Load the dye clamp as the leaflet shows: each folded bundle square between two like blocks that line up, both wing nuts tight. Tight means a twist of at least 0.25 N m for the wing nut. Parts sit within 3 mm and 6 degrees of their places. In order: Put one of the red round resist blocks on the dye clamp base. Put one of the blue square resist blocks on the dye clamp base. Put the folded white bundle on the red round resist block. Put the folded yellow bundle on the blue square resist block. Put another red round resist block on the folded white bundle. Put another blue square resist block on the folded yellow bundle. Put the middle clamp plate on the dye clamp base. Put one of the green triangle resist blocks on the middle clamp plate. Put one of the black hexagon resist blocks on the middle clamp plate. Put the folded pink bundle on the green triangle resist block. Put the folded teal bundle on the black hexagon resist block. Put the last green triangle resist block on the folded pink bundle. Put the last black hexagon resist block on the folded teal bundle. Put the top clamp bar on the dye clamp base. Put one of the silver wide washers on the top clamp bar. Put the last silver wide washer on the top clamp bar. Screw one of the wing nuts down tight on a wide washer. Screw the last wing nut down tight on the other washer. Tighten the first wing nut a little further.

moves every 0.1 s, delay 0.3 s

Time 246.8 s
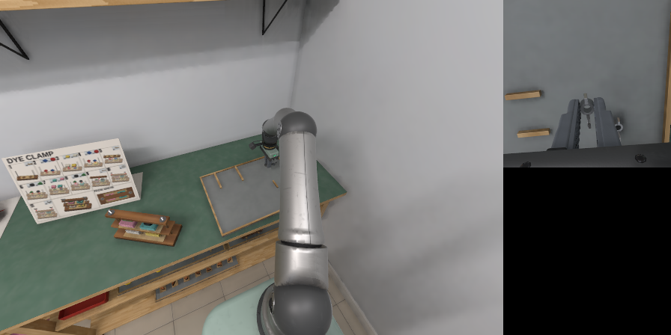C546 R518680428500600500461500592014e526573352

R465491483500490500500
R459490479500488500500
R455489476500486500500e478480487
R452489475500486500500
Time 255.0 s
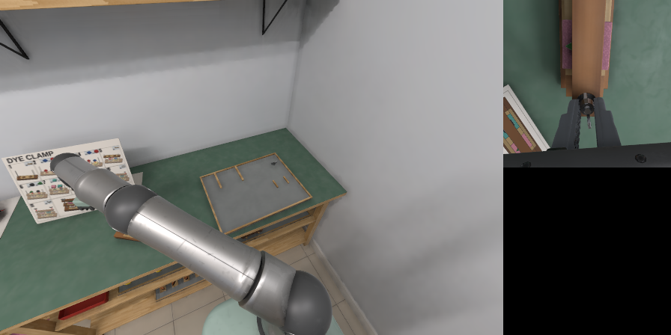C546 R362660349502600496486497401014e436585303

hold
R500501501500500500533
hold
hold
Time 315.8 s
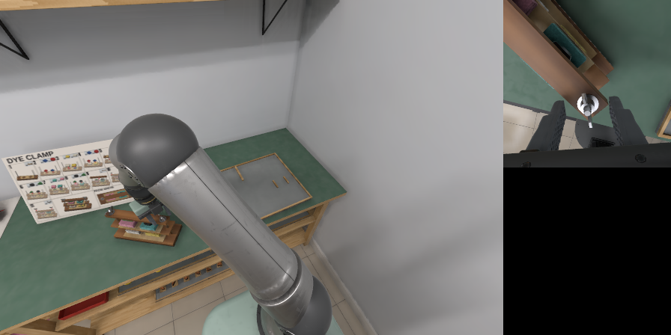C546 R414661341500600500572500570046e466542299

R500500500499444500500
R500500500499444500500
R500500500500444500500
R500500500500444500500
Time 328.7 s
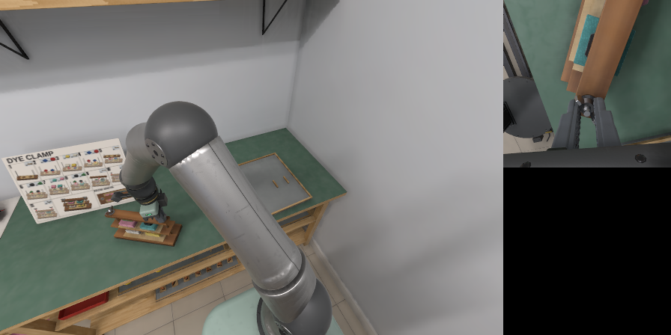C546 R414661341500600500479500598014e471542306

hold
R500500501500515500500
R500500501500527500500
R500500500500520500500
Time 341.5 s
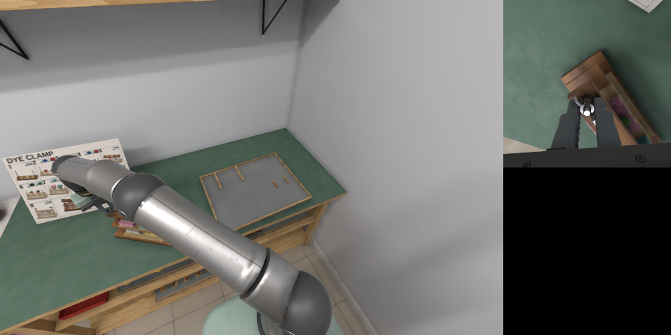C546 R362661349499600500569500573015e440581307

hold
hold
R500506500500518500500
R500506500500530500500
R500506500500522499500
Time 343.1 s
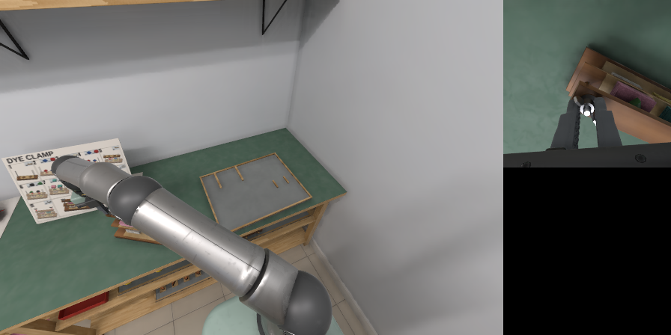C546 R362661349500600500593500538015e439582306

hold
hold
hold
R500506500500508499500
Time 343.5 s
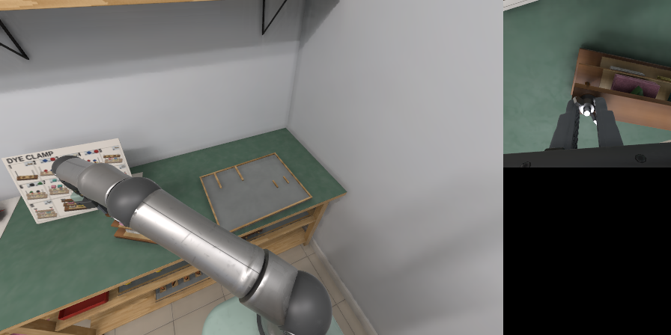C546 R362661349499600500599501513017e438581305

R500506500500512499500
R500506500500510500500
hold
hold
hold
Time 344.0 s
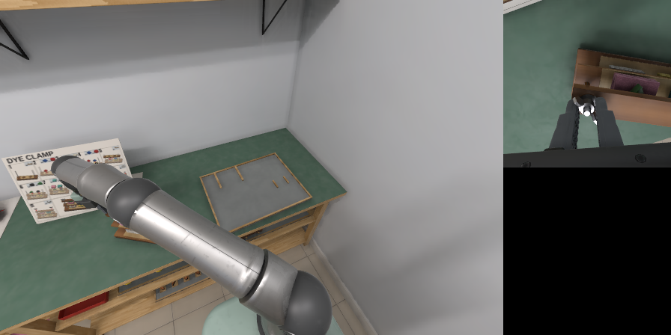C546 R362661349500600500600500509017e438582305

R500505500500505500500
R500505500500508500500
R500505500500512500500
hold
hold
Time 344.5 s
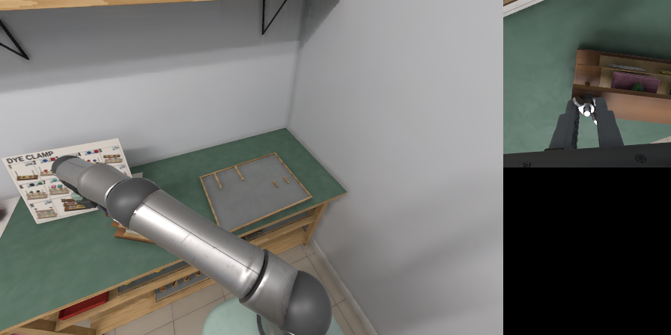C546 R362661349499600500600501505017e438582305

hold
hold
R500505500500509499500
R500505500500513499500
hold
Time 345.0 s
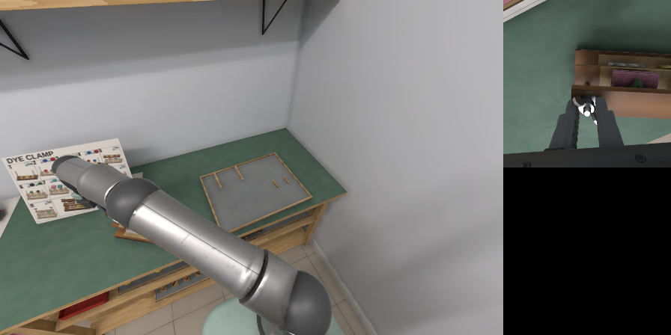C546 R362661349499600500600501498017e438582304

R500505500500506500500
hold
hold
hold
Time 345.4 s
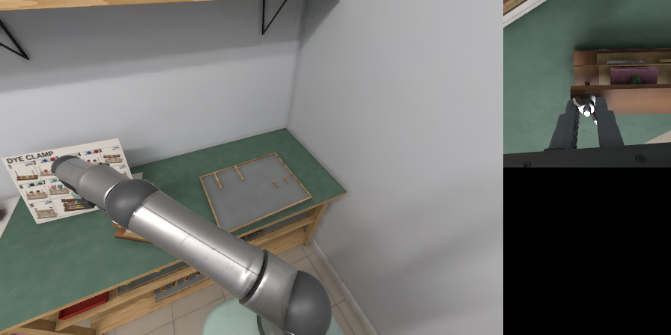C546 R362661349500600500599500490018e438582304

R500505500500509500500
R500505500500512500500
R500505500500510500500
hold
hold
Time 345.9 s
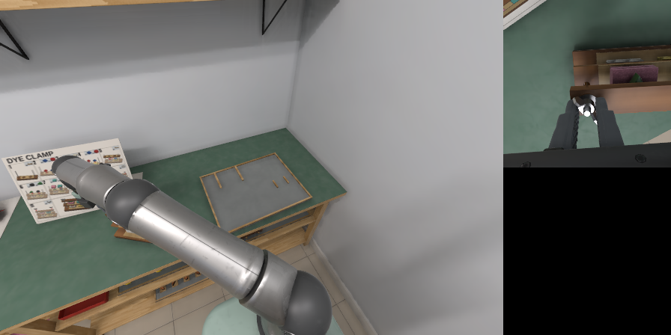C546 R362661349499600500599501485018e438582304

hold
R500505500500509499500
R500505500500512499500
R500505500500510500500
hold
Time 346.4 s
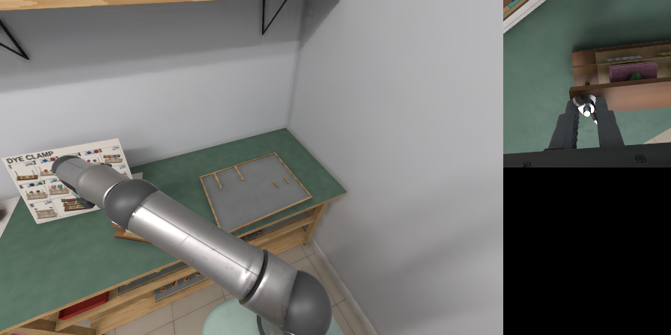C546 R362661349499600500598501481018e438582304

hold
hold
hold
R500505500500509500500
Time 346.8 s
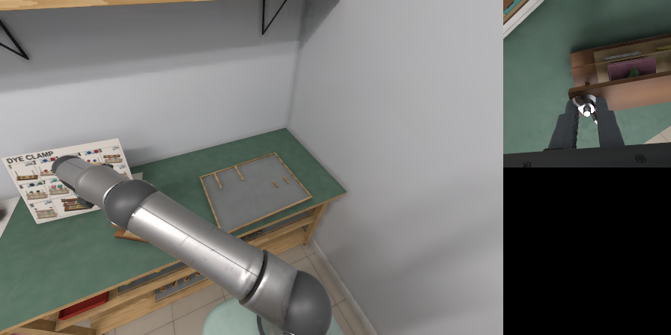C546 R362661349499600500597501474018e438582304

R500505500500512500500
R500505500500510499500
hold
hold
hold
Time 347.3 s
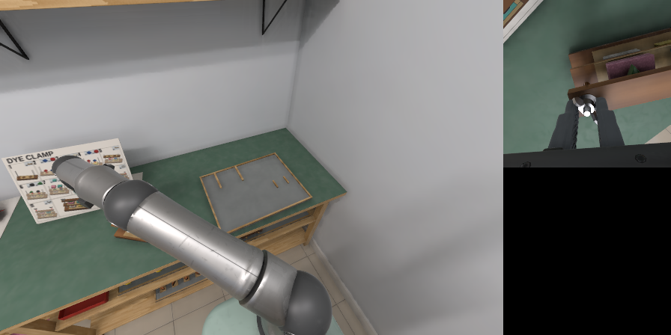C546 R362661349499600500594501467018e438582303

hold
R500505500500509500500
R500505500500513500500
hold
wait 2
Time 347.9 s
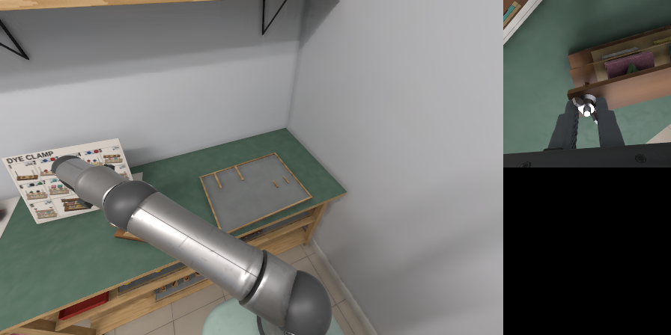C546 R362661349500600500593500464019e437582303

R500505500500506500500
R500505500500509500500
R500505500500512499500
R500505500500511499500
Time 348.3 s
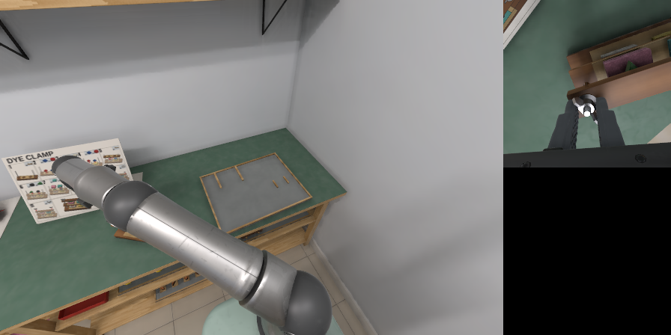C546 R362661349499600500591501459019e437582303

hold
hold
hold
hold
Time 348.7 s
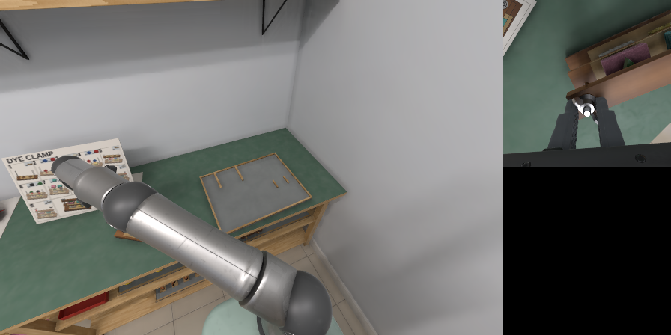C546 R362661349500600500588500452019e437582303

R500505500500509500500
R500505500500512500500
R500505500500510500500
hold
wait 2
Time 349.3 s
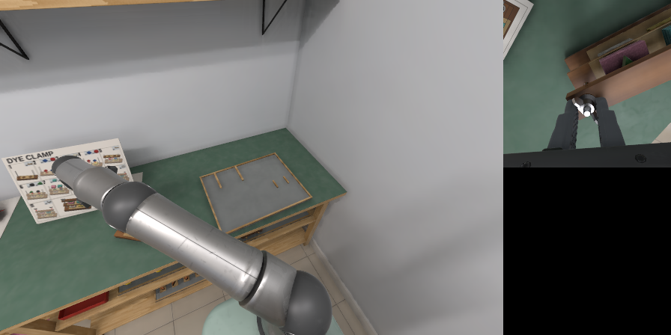C546 R362661349500600500585501447019e437582302

R500505500500510500500
R500505500500513500500
R500505500499511499500
hold
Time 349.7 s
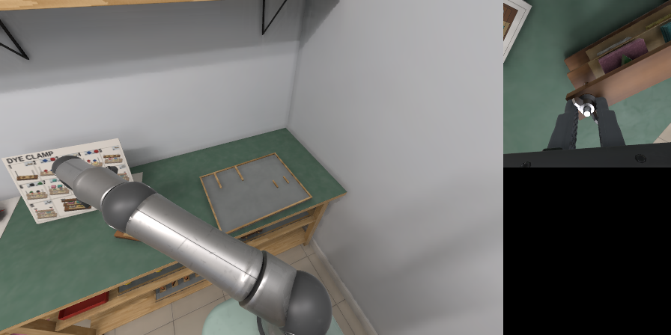C546 R362661349499600500583501444019e437582302

R500505500500505500500
hold
hold
hold
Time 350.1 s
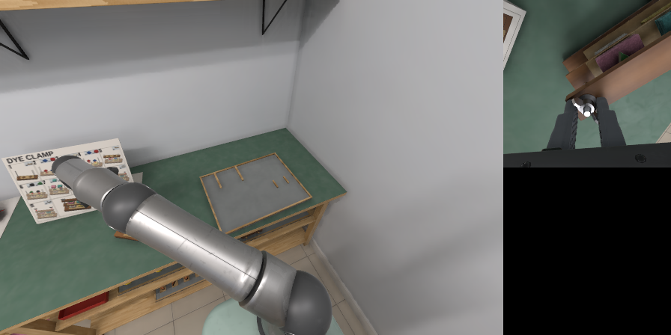C546 R362661349500600500579500439020e437583302

R500505500500505500500
R500505500500509500500
R500505500500513499500
hold
R500505500500508500490
R500505500500507500490
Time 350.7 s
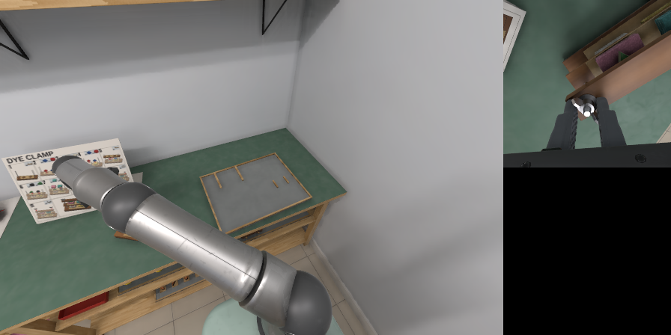C546 R362661349499600500578501437021e437582302

R500505500500506500490
hold
hold
hold
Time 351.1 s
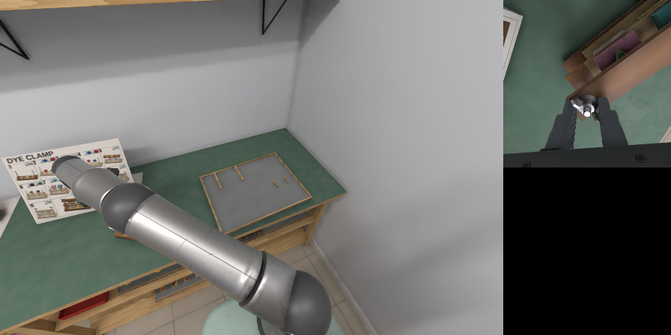C546 R362661349499600500574501433023e437583302

R500503500500500499524
R500502500500495499500
R499498500500494500500
R500497500500496501500
R500498500
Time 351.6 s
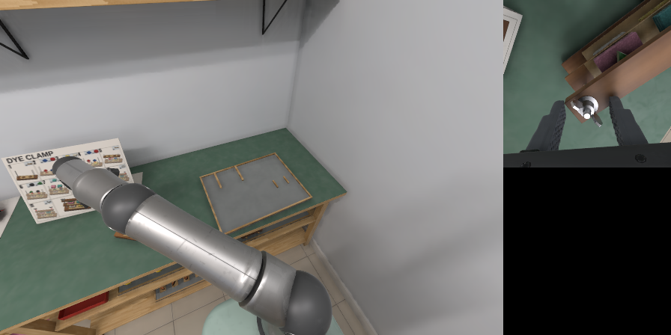C546 R363662349500600500576500435047e437583302

R500499500500500500500
hold
hold
R501489500500500500540
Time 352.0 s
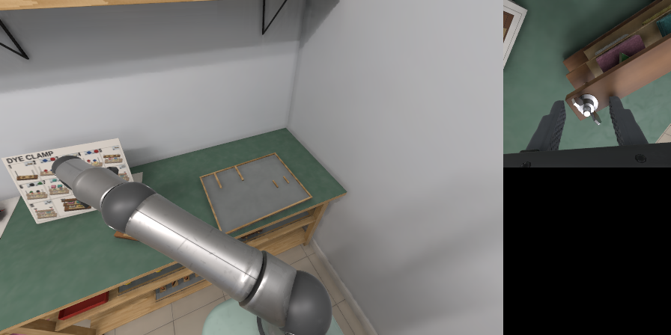C546 R362661349500600500580500440047e437582302

R501478500500500500540
R502467498500498500540
R506463496500495500525
R515463490500487500500e512464486
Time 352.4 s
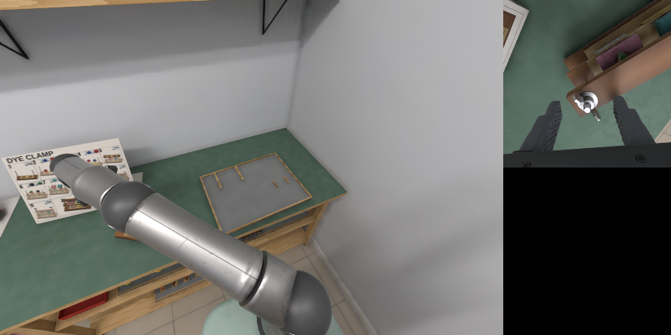C546 R363658349500600500580500440071e438581302

R524468483500479500500
R531473477500474500500
R535477476500471499500
R535479475500470499500
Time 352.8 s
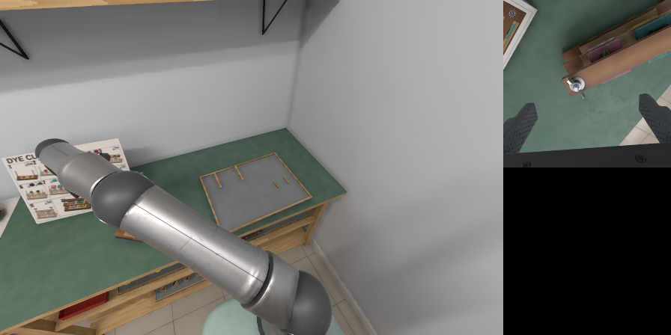C546 R366644347500600500586500449110e441570299

R536480475500470499500
R536480475500469499500
R535480475499470500500
R532482478499474500500
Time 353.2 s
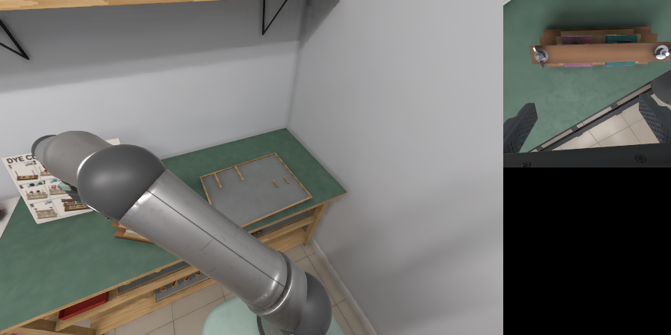C546 R383632335499600500600501495110e455549290

R527485482500477499500
R519489486500483499500
R513493492500489499500
R506496496
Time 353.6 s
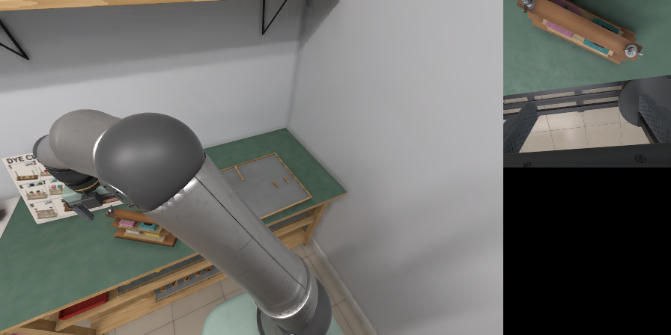C546 R397624324499600500592501538110e471534285

hold
hold
R500501500500500500500
hold
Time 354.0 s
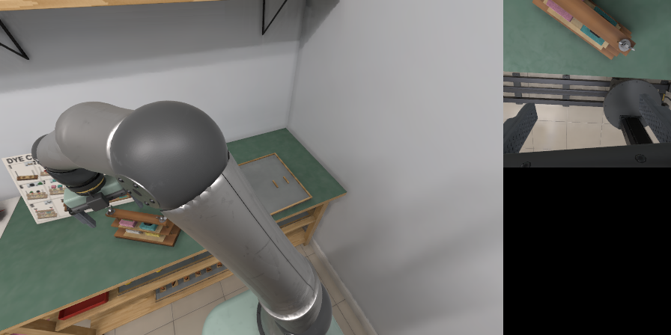C546 R402621321500600500586500551110e478530282

R500500500
hold
hold
hold
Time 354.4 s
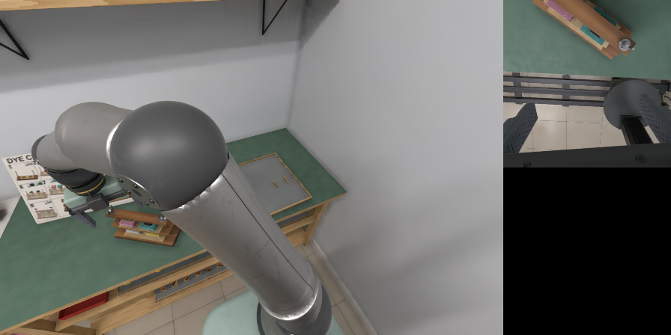C546 R402621321500600500586500551110e478530282

hold
hold
hold
hold
